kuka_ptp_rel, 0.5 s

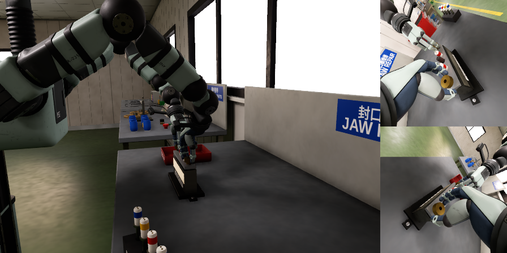R joints 125 14 18 90 -18 -42 -89, 496 -81 981, 1 0 -100, -19 98 0, 39, tips 13 14 105, 20 65 106, 6 65 105, -8 34 55. L joints 129 17 18 101 -13 -24 -75, 495 84 976, -1 1 -100, -20 98 1, 39, tips 13 -13 104, 20 -65 105, 5 -65 105, -8 -34 55. Torso joints 770. Base. Camera 320 -897 1231, 21 96 -18, 97 -22 -3

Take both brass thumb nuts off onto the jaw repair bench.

R: PTP_REL {A1 8.69, A2 1.82, A3 5.20, A4 23.06, A5 20.44, A6 43.99, A7 42.11}
R: GRIP(39.3)
L: PTP_REL {A1 -12.53, A2 -10.24, A3 -0.98, A4 -28.98, A5 -15.54, A6 -43.49, A7 -27.31}
L: GRIP(39.3)
